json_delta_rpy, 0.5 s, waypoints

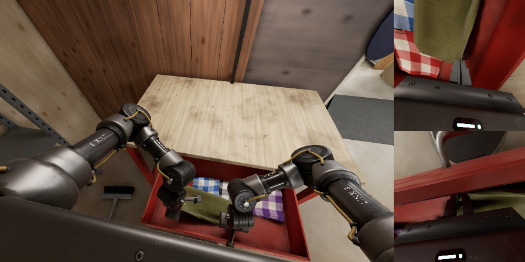R 243 -110 684, -3 0 -100, -1 100 0, 12. L 259 122 745, 0 0 -100, -100 0 0, 1. Base. Camera 125 14 1457, 63 12 -77, 18 -98 0

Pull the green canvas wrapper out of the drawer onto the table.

{"right": {"position": {"x": -0.7, "y": 6.3, "z": -1.0}, "grip": 0.06}, "left": {"position": {"x": 0.1, "y": 0.0, "z": 0.0}, "rotation": {"roll": 0.0, "pitch": 0.1, "yaw": 0.0}, "grip": 0.00}, "base": {"forward": 0.1, "left": 0.0, "turn_left": 0.0}}
